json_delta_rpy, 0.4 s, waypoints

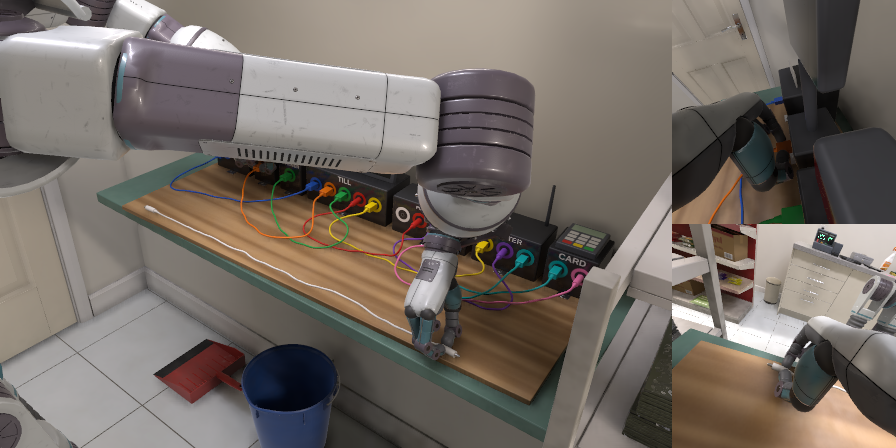R 500 -472 11, -4 -28 -96, -100 7 2, 0, tips 25 44 133, 27 68 135, 9 56 78. L 740 219 57, 30 8 -95, 20 -98 -2, 6, tips 23 -37 133, 27 -71 136, 9 -56 79. Base. Camera -223 -839 730, 66 55 -51, 64 -77 0

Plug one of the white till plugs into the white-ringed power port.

{"right": {"position": {"x": 1.2, "y": -0.3, "z": 21.4}, "rotation": {"roll": 0.0, "pitch": 0.0, "yaw": 1.0}, "thumb": {"thumb_x": 3.1, "thumb_y": 22.1, "thumb_z": -13.0}, "index": {"index_x": 4.5, "index_y": -21.0, "index_z": -14.9}, "middle": {"middle_x": 0.0, "middle_y": 0.0, "middle_z": 0.8}}, "left": {"position": {"x": 0.0, "y": -0.1, "z": -1.0}, "rotation": {"roll": -0.1, "pitch": 0.2, "yaw": 0.1}, "grip": 0.00, "thumb": {"thumb_x": -0.1, "thumb_y": 1.0, "thumb_z": 0.0}, "index": {"index_x": 0.7, "index_y": 0.0, "index_z": 0.0}, "middle": {"middle_x": 0.0, "middle_y": 0.0, "middle_z": 0.1}}, "base": {"forward": 0.1, "left": 0.0, "turn_left": 0.0}}
